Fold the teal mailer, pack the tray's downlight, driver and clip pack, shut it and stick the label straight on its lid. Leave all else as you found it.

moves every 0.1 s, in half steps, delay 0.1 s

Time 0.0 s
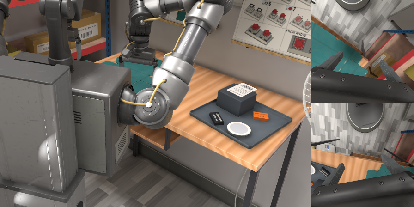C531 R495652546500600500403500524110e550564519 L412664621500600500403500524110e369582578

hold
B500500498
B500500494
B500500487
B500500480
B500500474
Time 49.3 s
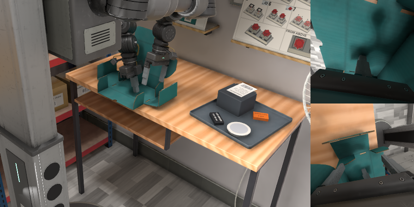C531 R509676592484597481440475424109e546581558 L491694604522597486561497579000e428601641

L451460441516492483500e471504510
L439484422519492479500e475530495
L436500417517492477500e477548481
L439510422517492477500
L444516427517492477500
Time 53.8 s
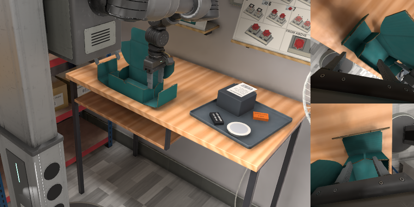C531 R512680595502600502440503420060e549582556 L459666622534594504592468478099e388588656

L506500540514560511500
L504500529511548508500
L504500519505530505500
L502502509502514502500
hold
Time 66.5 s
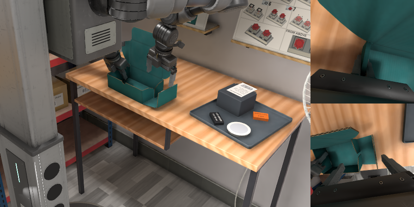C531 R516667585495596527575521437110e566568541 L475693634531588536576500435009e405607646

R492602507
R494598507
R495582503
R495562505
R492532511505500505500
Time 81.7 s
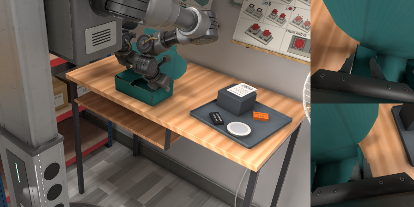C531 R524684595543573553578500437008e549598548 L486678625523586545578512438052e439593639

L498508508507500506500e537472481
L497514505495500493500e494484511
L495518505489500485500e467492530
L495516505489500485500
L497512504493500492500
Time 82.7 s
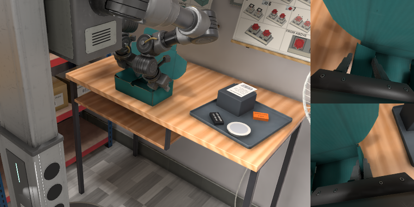C531 R524684595543573553578500437008e549598549 L486682626525586544578509438058e442586639

hold
L504502501497500495488
L510498500492500490487
L510498500492500488500
L509502498494500491500
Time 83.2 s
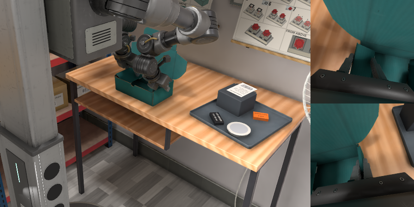C531 R524684595543573554578500437008e549598548 L487682626527587542578505438045e440586641

L505510497
L502516498498500498495
L500520500
L498524500500500500494
L498526502500500500496
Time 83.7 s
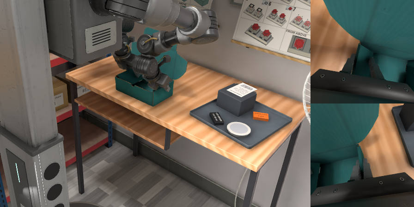C531 R525684595543573553578500437008e549598548 L488684626531587539579500438041e436588643

L498530498
L500526498
L500522500
L500512500500500500497
L500508500500500500482
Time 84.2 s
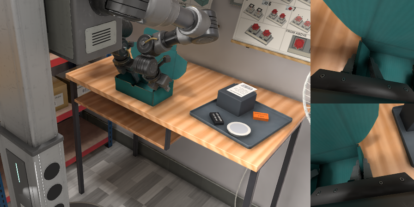C531 R524684595543573553578500438008e549598548 L487690626531587539578500438038e435592642

L498502502
L495500503498498500490
L496498501498500500490
L493496505500500500490
L492494507502500500490
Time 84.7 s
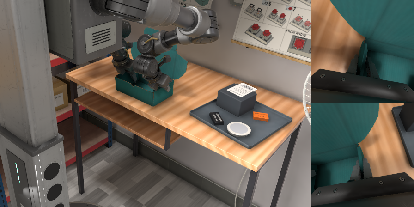C531 R525684595543573554578500438008e549598548 L486691627531587539579500438024e433592643

L495496505502500500490
L500496500500500500493
L500498500500500500492
L500498500500500500493
L502498498500500500495
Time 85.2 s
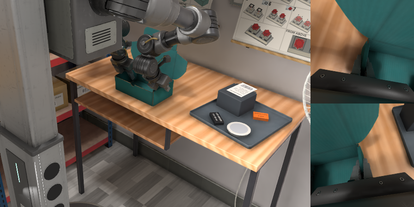C531 R525684595543573554578500438008e549598548 L484690629531587539578500438009e432591644

hold
hold
hold
hold
L502504498498498498507
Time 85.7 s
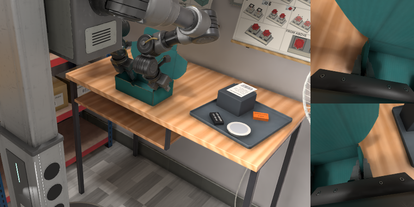C531 R524684595543573554578500438008e549598548 L484690629530587539578501438008e432591644

L502508498
L500512500
L500516500
L500522500502500500507
L500528500
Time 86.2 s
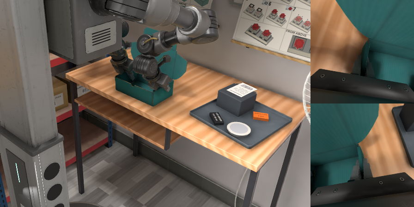C531 R525684595543573553578499438008e549598548 L484691629532587539578499438009e431592644

L500532500502498500507
L500534500
L502534502
L502536502
hold
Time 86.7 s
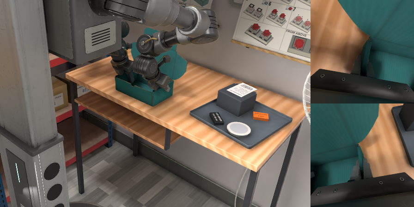C531 R524684595543573553578500437008e549598548 L484693628529589536578499438009e431592644

hold
L503532505509498494500
hold
hold
R499506506494498507508 L503530505509498494508
R500514508487498512500
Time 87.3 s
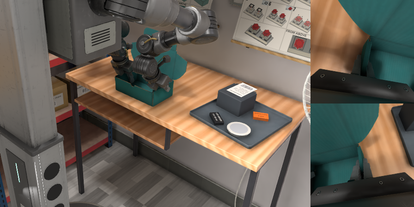C531 R524684595543573553578500437008e549598548 L484693628529589535578499438009e431592644

R502520509482498517500
R504524511480498516508
R504528511480498516500
R506528511483498515500e508484502
R504528511488498510500
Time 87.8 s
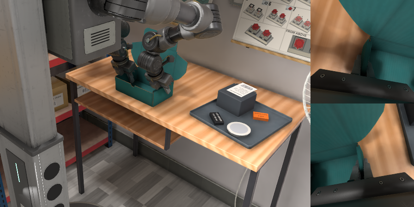C531 R525688595535583543578500438009e551593549 L484693628528589535578500438009e432592643

R502528509
R501532506
R501534506499498504500
R501534506
R501536506
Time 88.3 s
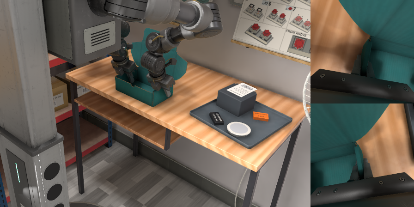C531 R525692595531587538578499437009e551593549 L484693628528589535578500438009e432592643

R502538509 L503532507
R502540509
hold
R504536511
hold
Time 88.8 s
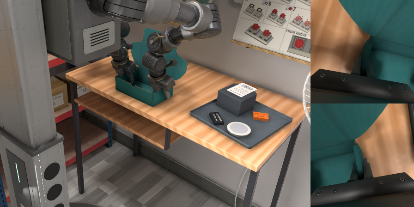C531 R525693595529589535578500437009e551593549 L484694628528590535579500438009e432592643

hold
hold
hold
hold
hold
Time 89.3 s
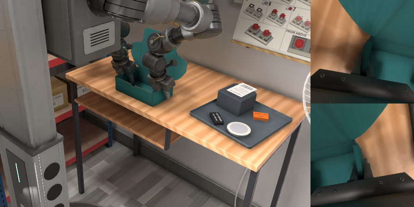C531 R525693595528589535578500437009e552593549 L484694628528590535579500438009e432593643

hold
hold
hold
hold
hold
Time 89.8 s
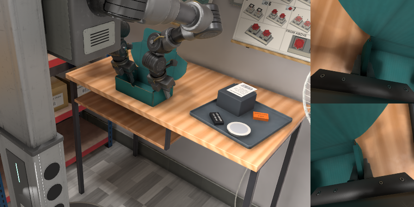C531 R525693595528589535578500437009e552593549 L484694628527590535579500438009e432593643

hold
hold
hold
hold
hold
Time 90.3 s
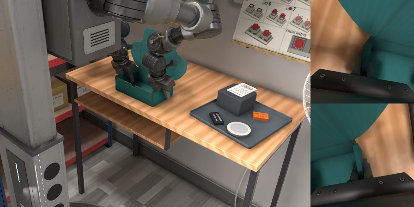C531 R525693595528589535578500437010e552593549 L484694628527590535579500438009e432593643

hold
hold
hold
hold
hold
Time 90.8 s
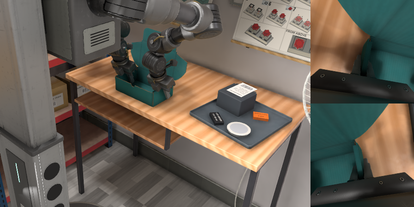C531 R525694595528589535578500437010e551593549 L484694628527590535579500438009e432593643

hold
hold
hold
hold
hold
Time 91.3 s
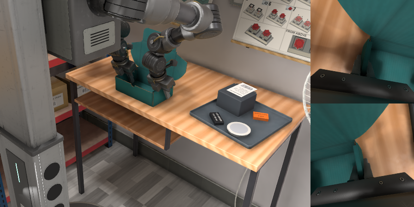C531 R525694595529589535578500437010e551593549 L484694628527590535579500438009e432593643

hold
R506534511510498492512 L505530507512500490512
hold
hold
hold
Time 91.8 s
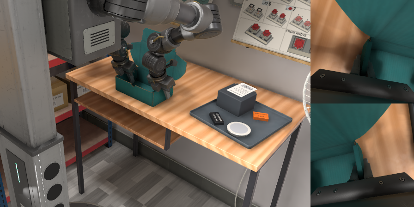C531 R525694595529589535578499437010e551594549 L484694628528590535579500438019e432593643

L503530507
R508532510 Le507520487
hold
R511532508509500488500 L500530508515500495500
R513532507506500483500 L500530510517500497500
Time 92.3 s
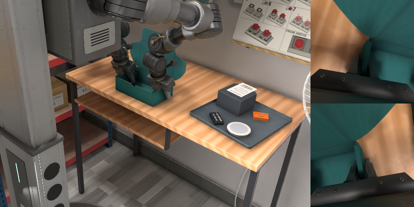C531 R524694595527590536579501439022e552593548 L484694628528590535579499438021e432592643

R513534505504502480500 L498532510518500500500
R513536505504502482500 L498534510518500500500
R511538506 L500536510
R511538508 L500538508513500495500
R511538508
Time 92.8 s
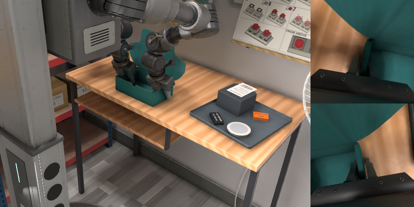C531 R525694595530590532579495439022e550594550 L483694628523590538578506438021e435593641

R511538508511502486500
hold
hold
R509522514514502491500 L508520510513500488500
R508506518516502493486 L512504509509500486486
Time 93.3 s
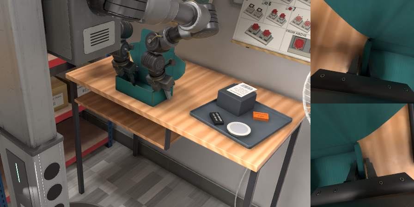C531 R525694595531590531579494439022e549594550 L483694628523590537578506438021e435593641

R508492518519502496500 L512490509508500483500
R509484516517504497500 L510482510508498483500
R505488505 L505486507
hold
R500498500505500497500 L499498496503500496500
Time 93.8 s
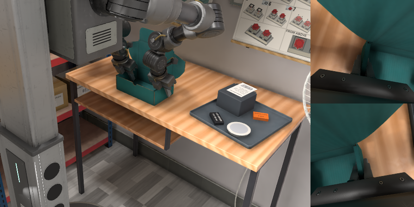C531 R526692597529588538579500438009e552592548 L485691630529588538579500438009e432592644

R502502502502500498497 L500502498500500498497
R511502517 L512502513
R524500532 L525500528500502500500
R539500549e498484512 L541498547e508482502
R547500559 L551500558e514480501
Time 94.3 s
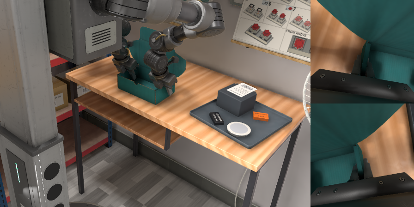C531 R528691600530587539579500439009e553591549 L487691632531587539579500438009e432591644

R543502556502504498500 L548502555
R532504541500504500521 L535504540500502500521
R517502524 L520502521
L507500508
R500502498
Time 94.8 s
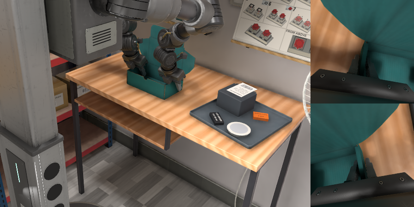C531 R537691611531587539578500438027e551589551 L496691643531587539578500437027e435588644

hold
hold
hold
hold
hold
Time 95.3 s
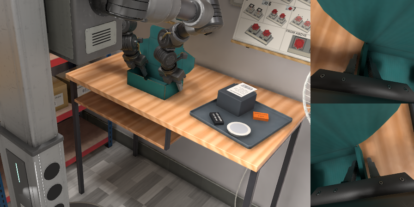C531 R537691611531587539578500437030e551589551 L496691644531587539578500437030e435588644

R499500496 L498502500
hold
hold
R500502500
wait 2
R497486495 L497486495
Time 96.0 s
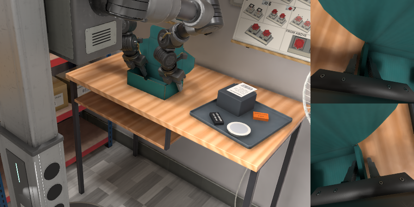C531 R537691611531587539578500437030e551589551 L496691644531587539578500437030e435588644

R492470488 L492470490498500500500
R486452481493498505500 L485452483492498507500
R477440473485496511500 L478440471485496511500
R470430465480496516500 L469430461480496516500
R470426457478498518500e518436500 L462428455478498518500e499438514
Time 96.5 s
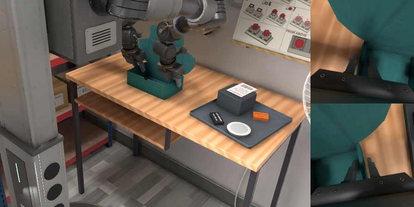C531 R534683607528589535579500438030e554583550 L493682640528589535579500438030e434582646

R489424455485504511500 L466434466483500515500
R515424456493508505510 L472442486490500508500
R543436450498508500500 L468454506495500505500
R565448444500508498520 L461462522495500503485
R576456438500508498500 L455472529495500503500
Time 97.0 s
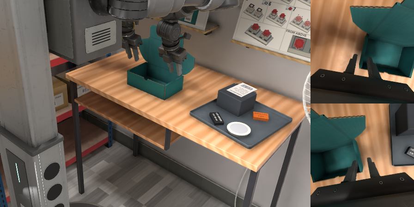C531 R534664596521594526577500436030e562569546 L485667634519595524579500439030e430570650

R581460437500508500516 L457480532495500503471
R584464440500510500500e550464416 L461484529497500504500
R590464443500510498510e546464416 L468488524497500504500
R592466452500508498500e540470414 L481492514497500504500
R594468458500508498510e534474415
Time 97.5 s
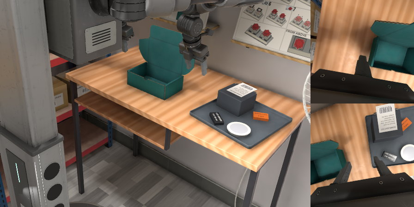C531 R555654581524594525572500431070e576560526 L475662641517596521579500439000e419565655

R597468467502508498500
R595470467500508498510
R592470470500508498500
R585472473500508498510
R579474476502510498500
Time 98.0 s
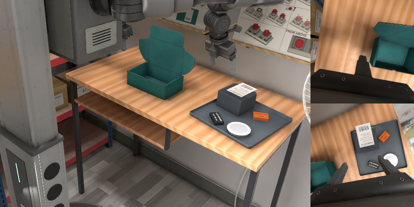C531 R579646572527593524567499426090e583554506 L474661642516597520579500439000e418564656

R574476477502510498510
R566478479502508498500
R557480481502508498500e502484470
R544486485500508498500e501490484
R533490490500506498500e500492488
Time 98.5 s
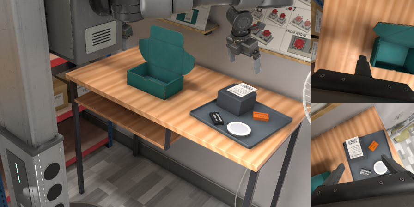C531 R597640566530593523561500421110e585552495 L474661642516597520579500439000e418564656

R519492496500504498500e500498490
R511496496500504498500e500502498
Re500500500
hold
R500500500
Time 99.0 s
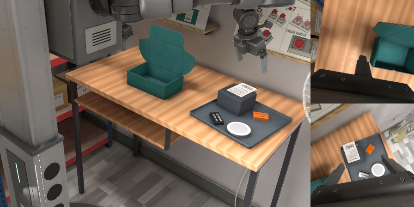C531 R602639565532592523558500419110e585551493 L474661642516597520579500439000e418564656

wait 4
R500498500
L500498500
hold
hold
hold
R487528463499506504500
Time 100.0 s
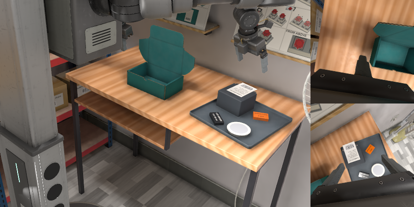C531 R602639565532592522558500419110e585551493 L474661642516597520579500439000e418564656

R475558425496514509500
R469576402496518511500
R468578399496518511500
R470580408496518509500
R475580423494518509500e499536467
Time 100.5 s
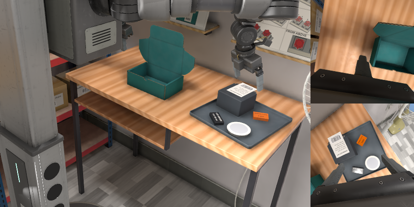C531 R597652548528595517549501413110e586558483 L474661642516597520579500439000e418564656

R484572452494516509500e500528492
R492558478494514507500
R497538493497510505500
R498520500497506504500
R498508500
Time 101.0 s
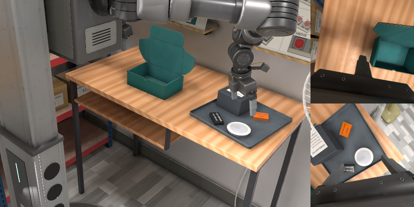C531 R593668537523597510537500407110e585565481 L474661642516597520579500439000e418564656

hold
hold
hold
R500534500
R500570498
